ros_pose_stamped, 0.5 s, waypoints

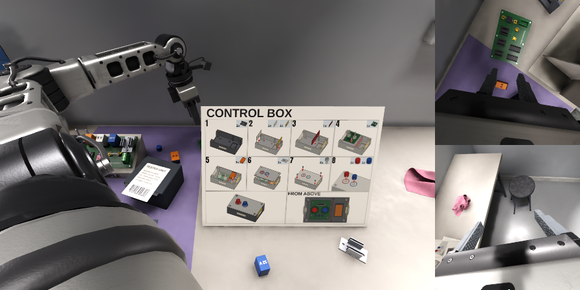R 377 -403 1242, 62 -25 -74, -37 -93 0, 110. L 401 512 975, 21 -8 -98, -33 -94 1, 42. Base. Head 48 40. Camera 97 63 1310, 51 57 -64, 75 -67 0
right_pose: {position: {x: 0.3770, y: -0.4035, z: 1.2418}, orientation: {x: 0.916, y: -0.177, z: 0.353, w: 0.069}}
right_gripper: {position: 0.1100}
left_pose: {position: {x: 0.4010, y: 0.5123, z: 0.9747}, orientation: {x: 0.980, y: -0.167, z: 0.109, w: 0.022}}
left_gripper: {position: 0.0419}
base: {forward: 0.0000, left: 0.0000, turn_left: 0.000}
head: {pan: 0.842, tilt: 0.698}

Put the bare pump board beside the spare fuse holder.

right_pose: {position: {x: 0.3769, y: -0.4037, z: 1.2414}, orientation: {x: 0.916, y: -0.177, z: 0.353, w: 0.069}}
left_pose: {position: {x: 0.4523, y: 0.5162, z: 0.9445}, orientation: {x: 0.976, y: -0.194, z: 0.103, w: 0.013}}
base: {forward: -0.0001, left: 0.0000, turn_left: 0.000}
